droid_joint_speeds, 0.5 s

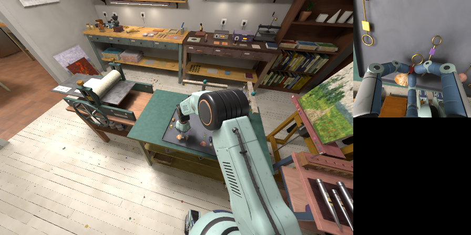R joints -31 54 84 -4 39 142, 493 299 39, 0 -1 -100, -32 -95 0, 13, tips 0 -15 133, 12 7 133, -13 7 133. Torso joints 320. Base. Camera 43 229 767, 62 16 -77, 24 -97 0

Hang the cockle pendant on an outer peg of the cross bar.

[0.07, -0.08, 0.08, 0.00, -0.12, -0.12, 1.00, 0.000, 0.000, 0.000, 0.000, 0.000, 0.000, 0.000, 0.000, 0.000, 0.000, 0.000, 0.000, 0.000]
